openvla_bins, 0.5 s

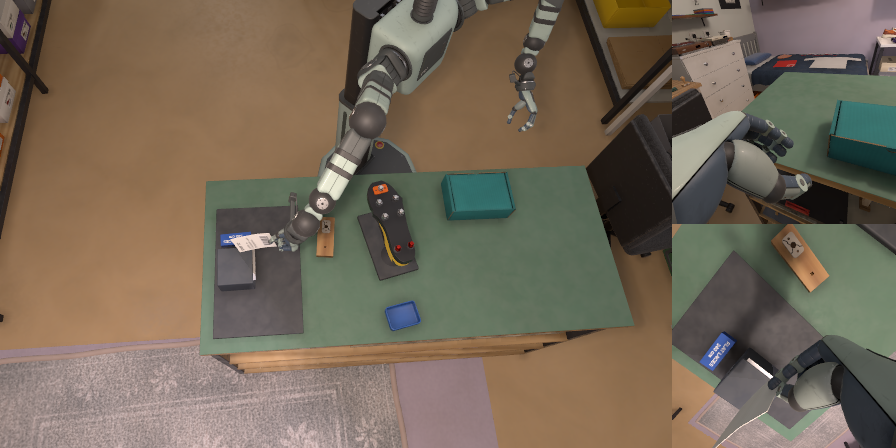R -185 45 1344, -88 12 46, 46 38 80, 0, tips 7 40 101, 15 38 103, 5 37 54, -9 35 48. L 621 -343 1618, -46 75 47, -76 -61 23, 34, tips 12 -16 104, 17 -62 106, 3 -62 106, -11 -63 102. Base. Camera 1492, 5 -38 -92

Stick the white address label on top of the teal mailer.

222 75 124 125 155 196 0 128 133 126 129 123 126 128 128 127 128 129 127 128 128 128 128 128 128 106 128 128 128 128 128 128 128 128 128 128 128 128 128 128 128
